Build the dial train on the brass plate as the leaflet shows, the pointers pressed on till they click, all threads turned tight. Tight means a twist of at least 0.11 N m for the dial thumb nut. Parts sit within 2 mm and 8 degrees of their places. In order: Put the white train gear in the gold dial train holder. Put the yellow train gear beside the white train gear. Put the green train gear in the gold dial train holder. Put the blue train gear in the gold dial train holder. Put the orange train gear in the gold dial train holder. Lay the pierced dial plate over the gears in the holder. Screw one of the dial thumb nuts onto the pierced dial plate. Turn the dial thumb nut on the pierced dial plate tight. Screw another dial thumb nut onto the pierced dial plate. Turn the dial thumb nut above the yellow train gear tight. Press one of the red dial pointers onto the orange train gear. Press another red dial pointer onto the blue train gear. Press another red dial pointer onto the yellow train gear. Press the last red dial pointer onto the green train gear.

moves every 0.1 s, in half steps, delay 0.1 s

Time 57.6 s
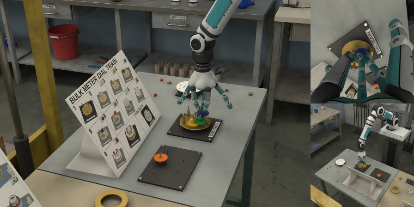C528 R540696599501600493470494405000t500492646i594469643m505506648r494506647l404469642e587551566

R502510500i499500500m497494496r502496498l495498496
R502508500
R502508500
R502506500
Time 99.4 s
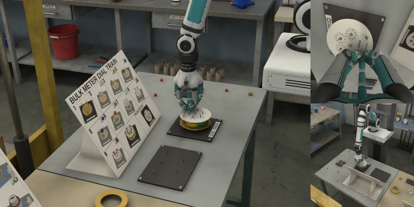C528 R527697608500600500478500598013t500486646i513496647m508512646r491512647l486495646e564539597

R502498502500604500500
R502500502500604500500
R504498499500604500500
R504498499500604500500
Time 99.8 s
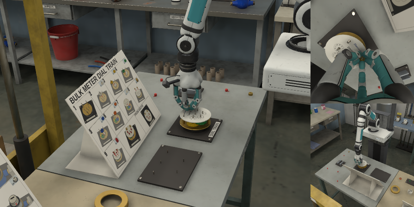C528 R527697608500600500553500585013t500486646i513495646m509512647r491512647l486496646e564539597

R504500501500606500500
R504498499500606500500
R504498499500604500500
R504500499500604500500
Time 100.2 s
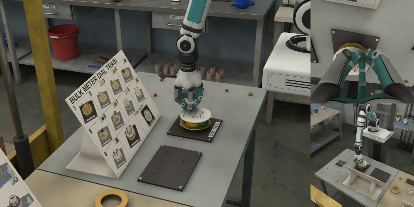C528 R527697608500600500599500512013t500486646i513495646m509512647r491512647l486496646e564540597

R504500499500578502500
R504498499500536500500
R504498499500508500500
hold
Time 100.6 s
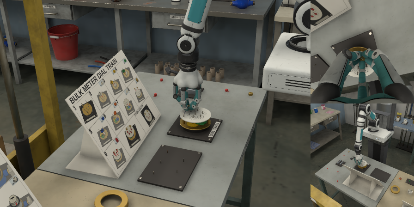C528 R527697608500600500599500486013t500486646i513495646m509512647r491512646l486496646e564539597

Ri491505494r505490494l509504495
Rt500504498i495502497m497495497r503495497l504502498
R502500500500496500500t500499500i499500500m500500501r500500501l500501500
R502500500500468500500i501500500m500501500r499500500l499500500
R502500500500428500500m500501500r499500500
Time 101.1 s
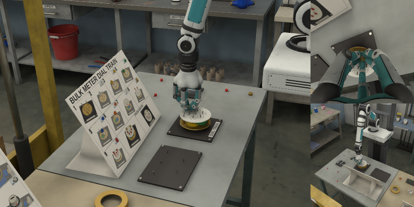C528 R527697608500600500600500495016t500485647i514495647m510513648r491513647l485495647e564539597

R502500500500402500500t500499499i501500499r499501499l499500499
R502500500500394500500i501499499m501501499r499502499l498499499
R502498502500394500500t500496500i504498500m503503499r498504500l496499500
R502498502500394500500m504503499
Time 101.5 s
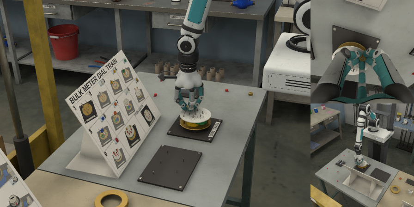C528 R527697608500600500576500566019t500483646i516494646m510515647r489514646l483495646e564540597

R502498502500396500500m503503499r499502500
R504498501500396500500m501501500
R504498501500394500500t500499500
R502498500500394500500m499500501
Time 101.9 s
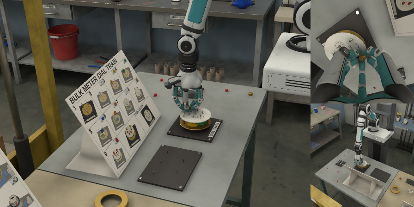C528 R528697608500600501507499600025t500480647i519493647m513517646r488516646l481494646e564540597

R502498500500394498500
R502500502500394498500
R502500502498396500500
R502498502498396500500
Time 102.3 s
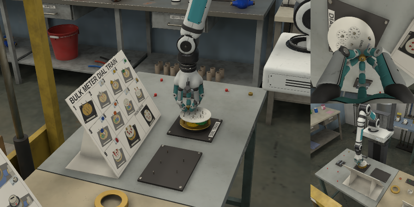C528 R528697608500600500434500575025t500480647i519493647m512517647r488516646l481494646e563540597

R502498502500394500500
R502498500500394500500
R502498500500396500500
R502498502500396500500l500499500
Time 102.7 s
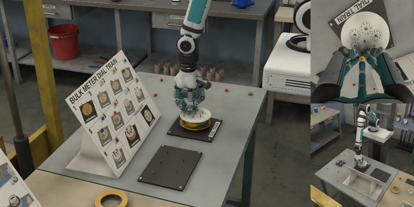C528 R528697608500600500400500506025t500480647i519493647m512517647r488516646l481494646e564540597

R502498502500394500500
R502498502500394500500
R502498500500394500500
R502498500500394500500
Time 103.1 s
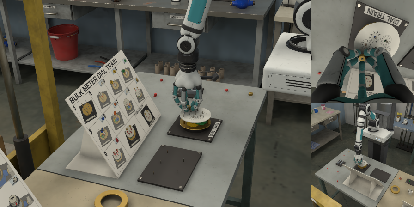C528 R528697608500600500426500433025t500480647i519493647m512517647r488516646l481493646e564540597

R502498502500396500500
R502498502500396500500
R502500502500394500500
R502500502500394500500
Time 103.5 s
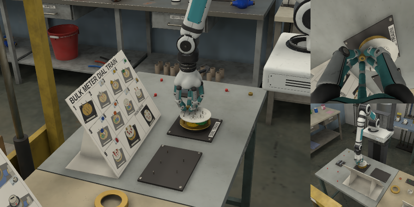C528 R527697608500600500496500400025t500480647i519493647m512517647r488516646l481493646e563540597

R504498501500396500500
R504498499500396500500
R502498500498394500500
R502498502498394500500
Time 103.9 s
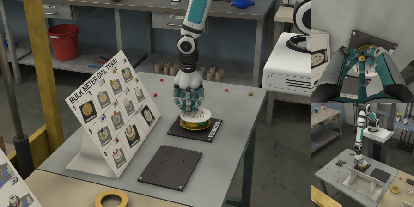C528 R528697608500600500568500427025t500480647i519493647m512517647r488516646l481493646e564540597

R502498502500422500500
R502498502500464500500
hold
hold
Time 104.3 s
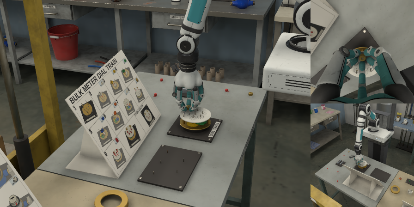C528 R528697608501600500589499455025t500480647i519493647m512517647r488516646l481493646e564540597

Ri499501500m499499500
R502498500500502502500t500504500i496502500m497496500r502497500l503501500
R502498500500512502500t500505500i495502500m497495500r504495500l506503500
R504500501500546500500t500505500i494502499m497495499r503496500l504502500
R504500501500584500500t500505500i494502499m496495499r503496500l505502500
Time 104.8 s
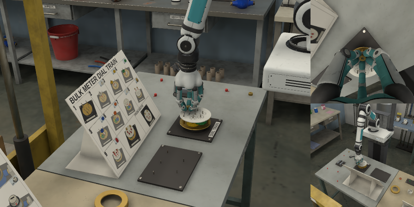C528 R528697608500600500576500435016t500484647i515495647m510513647r491513647l485495647e564540597

R502498500500602500500t500501500i499500500m499499500
R502498500500606500500t500503498i495502497m496496497r503496497l505501497
R502500500500606500500t500506496i490504494m493492494r505492494l509502494
R502500502500604500500t500509495i488506493m492490493r506490493l512503493
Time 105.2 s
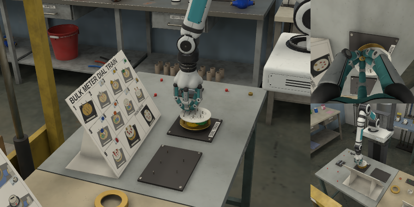C528 R528697608500600500517500402014t500485647i514494647m509511647r492512646l486496646e563540597

R502498502500604500500
R502498502500606500500m493491494l511503494
R502498500500606500500
R502498500500606500500
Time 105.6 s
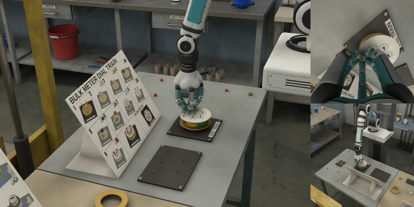C528 R527697608500600500442500418013t500485646i514495647m509511646r492512646l486495646e563540597

R502498500500606502500
R502498500500604502500
R502498500500604500500
R502498500500606500500
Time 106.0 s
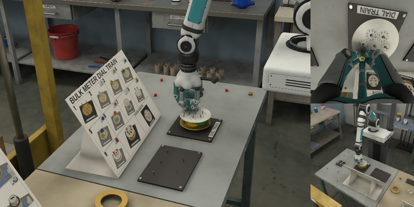C528 R527697608500600500400500493013t500485646i514495647m508511646r492511646l486495646e563540597

R502498500500606500500
R502498500500606500500
R502498500500606500500
R502498500500604502500
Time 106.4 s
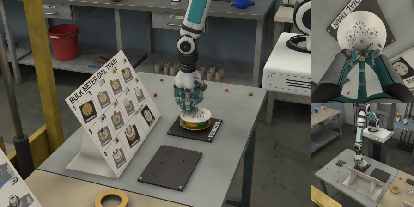C528 R528697608501600500425500566013t500486646i514495646m508512646r492512646l486495646e563540597

R502498500500604502500
R502498500500606502500
R502498500500606500500
R502496500500606500500t500507496i490504494m494491494r505490494l511504494
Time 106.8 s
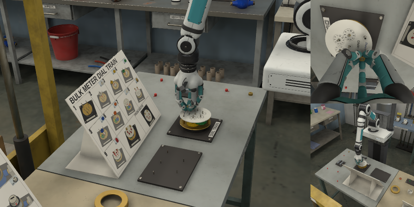C528 R528697608500600501484500599013t500486646i514495646m508512647r491512646l486495646e563540597

R502498500500606500500
R502498500500606502500
R502496502500604502500
R502496502500604500500
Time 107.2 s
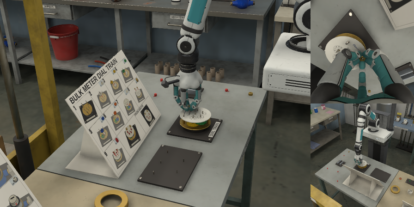C528 R528697608500600500559500581013t500486646i514495646m508512647r491512646l486496646e563540597

R502498500500606500500
R502498500500606502500
R502496500500606502500
R502496500500598500500
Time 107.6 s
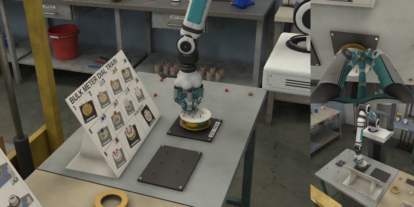C528 R528697608500600500599500514013t500486646i514495647m509512647r491512646l486496646e563540597

R502498500500562500500
hold
hold
hold
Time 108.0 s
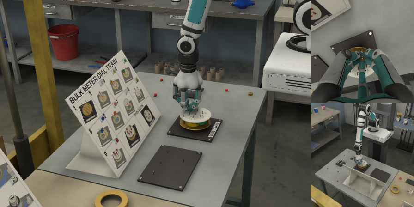C528 R528697608500600500599500487013t500486646i514495647m509512647r491512646l486496646e563540597

Rt500503498i495503497m497495497r502495497l505502497
R502496500500490500500t500499500i499500500m500499500r500499500l501500500
R502496502500454500500i501500500m500501500r500501500l499500500
R502496502500416500500m500501500r499501500l499500500
R502498502500398500500t500499499i501500499m501500499
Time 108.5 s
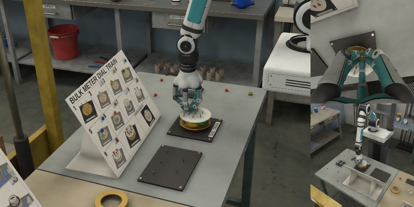C528 R528697608500600501598500520017t500484646i515495647m509514647r490513647l485495647e563540597

R502498500498394500500i501499499m501500499r499501499l499500499
R502498500498394500500t500496500i503498500m503502500r498503500l497499500
R502498502500394500500t500497501m502502500l497499500
R502498502500394500500m502502500r499502500l497499500
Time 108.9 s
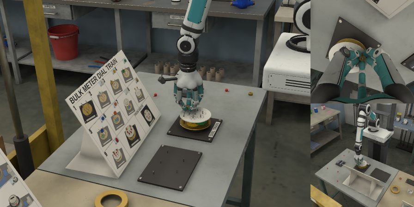C528 R527697608500600500554500584022t500481646i518494647m511515647r489515646l483495646e564540597

R504498501500396500500r500501500
R502498502500396500500t500499500i501500500
R502498502500394500500
R502500500498394500500
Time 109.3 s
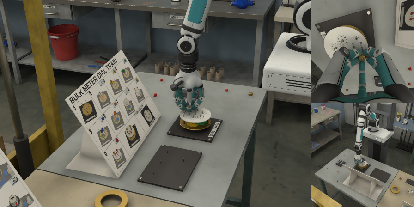C528 R527697608500600500469500595024t500480646i519493647m512516647r489516646l481494646e564540597

R504500499498394500500
R502498502500394500500
R502498502500396500500
R502498502500396500500
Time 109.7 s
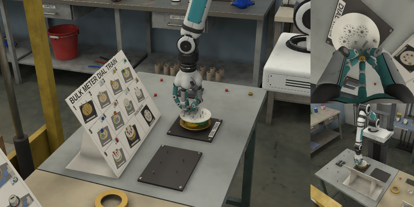C528 R528697608500600500411500545024t500480646i519493647m512516647r489516646l481494646e564540597

R502498502500394500500
R502498502500394500500
R502498500500396500500
R502498500500396500500
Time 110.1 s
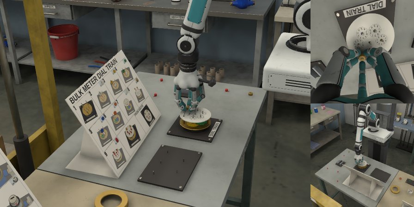C528 R527697608500600500405500468024t500480646i519493647m512516647r489516646l481494646e564540597

R502498500500394500500
R502498502500394500500
R504498501500394500500
R504498501500394500500
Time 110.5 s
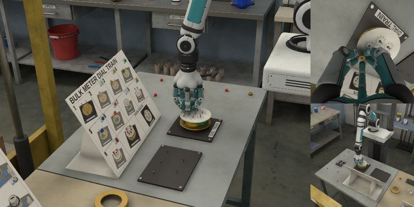C528 R528697608500600500456500410024t500480646i519493647m512516647r489516646l481494646e564540597

R502498502500396500500
R502498502500396500500
R502500500500394500500
R502500500500394500500
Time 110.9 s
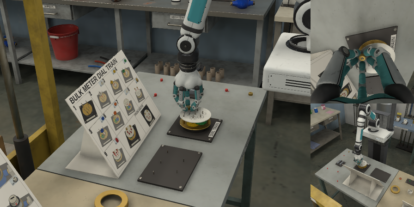C528 R528697608500600500533500406024t500480646i519493647m512516647r489516646l481494646e564540597

R502498502500394500500
R502498502500394500500
R502498502498402500500
R502498500498440500500
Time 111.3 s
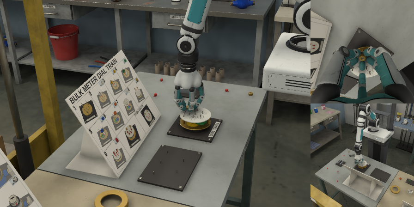C528 R527697608501600500585500447024t500480646i519493647m512516647r489516646l481494646e563540597

R502498502500478500500
hold
hold
R504498499500502502500t500501500i498501500m498498500r500499500l501500500
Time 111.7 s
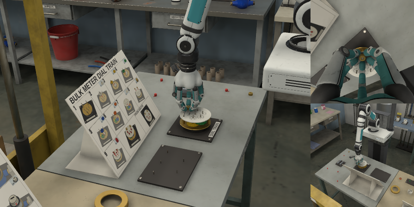C528 R527697608501600500590500456024t500480646i519493647m512516647r489516646l481494646e563540597

R504498499500512502500t500505500i495502500m497496500r502497500l504501500
R502498502500546500500m497496500l507502500
R502500502500584500500t500505500i495502499m496495499r503497500l504501500
R502500502500602500500t500505500i494502499m496495499r503496500l505501500
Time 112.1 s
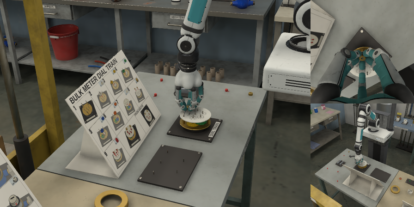C528 R527697608500600500563500422016t500484647i515495647m510512647r491513647l485496647e564540597

R504498499500604500500t500500499i499501499m499500499l500499500
R502498500500606500500t500502498i497502498m497497498r501498498l503501498
R502500500500606500500t500506497i493503496m494494496r504495496l508502496
R502500502500606500500t500509495i488505493m492490493r506492493l512504493
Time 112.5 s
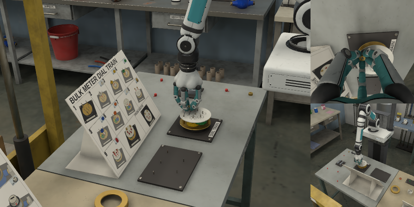C528 R528697608500600500498500400014t500484647i514495647m509512647r491512646l486496647e563540597

R502498502500606502500t500509495
R502498500500604502500
R502498500500604500500t500508496r506492495l512502494
R502498500500606500500
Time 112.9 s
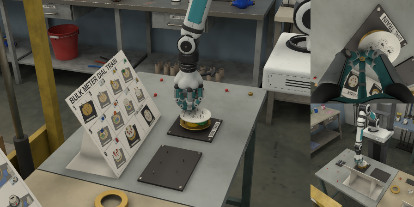C528 R528697608500600500428500431013t500485646i513495646m509511646r492512645l486496646e563540597

R502498500500606500500
R502498500500606500500
R502498500500606500500
R502498500500604502500
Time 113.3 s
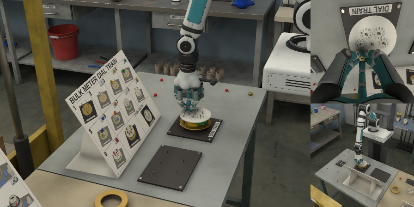C528 R528697608501600500401501513013t500485646i513495646m509511646r491512646l486496647e563540597

R502498502500604502500
R502498502500606500500
R502498500498606500500
R502498500500604502500
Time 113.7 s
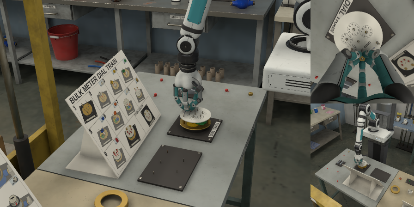C528 R528697608500600500439500579013t500486646i513495646m509511646r491512646l486496647e563540597

R502498502500606502500i490504494m492492494l513501493
R502498500500606500500
R502498500500606500500
R502498502500604500500
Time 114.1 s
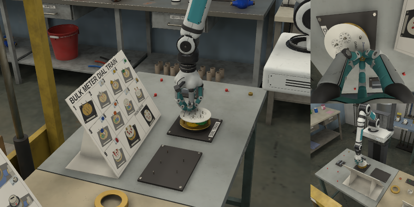C528 R528697608501600500504500600013t500486646i513496646m509512646r491512646l486496646e563540597

R502498502500604502500
R502498500500606502500
R502496500500606500500
R502498500500606500500
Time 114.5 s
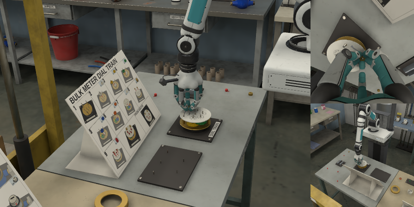C528 R527697608501600500580500560013t500486646i513496646m509512647r491512646l486496646e563540597

R502498500500604500500
R504496499500604502500
R502498502500598500500i489502494l512502493
R502498500500562500500
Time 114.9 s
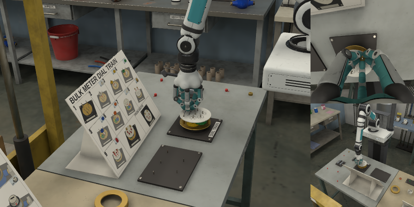C528 R527697608500600500600500498013t500486646i514495646m509512647r491512646l487496646e563540597

R502496500500522500500
hold
R502498500500500500500
Rt500505498i492502496m494493496r504495497l509501496
Rl509501495
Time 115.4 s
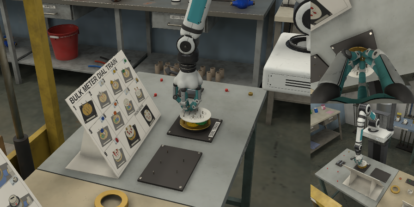C528 R528697608500600500599500488014t500485647i514495647m510512647r492512646l487496646e563540597

Rt500504498i493502497m495494496l507501496
R502498502500498500500t500502499i497501499m498498499r501498499l503501499
R502498502500490500500t500500499i500500499m500500499r499500500l499500500
R502498500500454500500m500501500
R502498500500416500500t500499499i501500499r500501499
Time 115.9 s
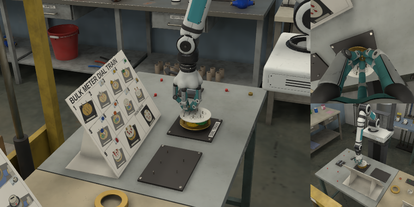C528 R527697608501600500600499503016t500484646i515495647m510513647r490513646l485496647e563540597

R502498502500398500500t500499500i501499500m501501500l499500500
R502498502498396500500t500497500i502498499m502502499r499503499l497499499
R502498502498396500500t500497500i503498500m503503499r498504500l496499499
R502498502500394500500i502499500m502502500r498503500l497499500
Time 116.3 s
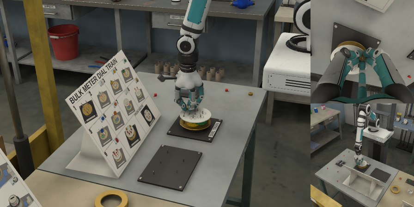C528 R527697608501600500562500578022t500482646i518493646m512515646r489516645l483495646e563540597

R504498501500394500500i502500501r499501501
R504498499498394500500t500499501
R502498500498396500500
R502498502500396500500m499500500l499499500
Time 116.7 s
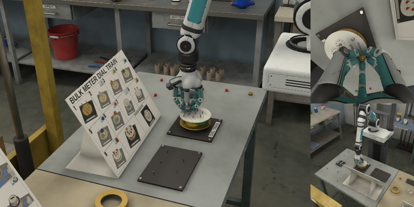C528 R528697608500600500498500600024t500480647i519493647m513516647r488516646l481494646e563540597

R502498502500394500500
R502498502500394500500
R502498502500396500500
R502498500500396500500
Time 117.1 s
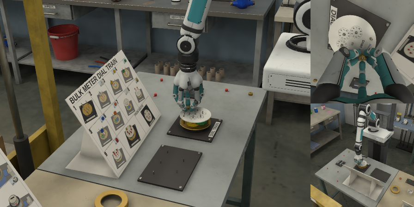C528 R528697608500600500421500562024t500480647i519494647m512516647r488516646l481494646e564540597

R502498500500394500500
R502498502500394500500
R504498501498394500500
R504498501498396500500
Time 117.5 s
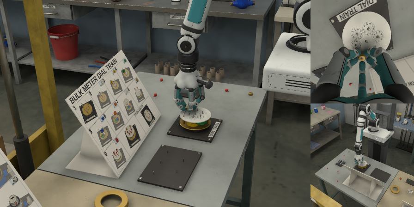C528 R528697608500600500400500497024t500480647i519494647m512516647r488516646l481493646e564540597

R502498502500396500500
R502500500502394500500
R502500500500394500500
R502498502500396500500
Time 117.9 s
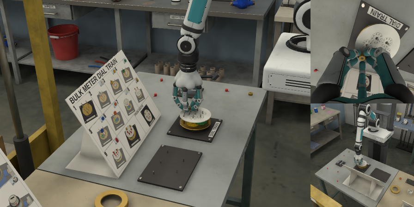C528 R528697608500600500432500427024t500480647i519494647m512516647r488516646l481493646e563540597

R502498502500396500500
R502498500500394500500
R502498500500394500500
R502498502500396500500
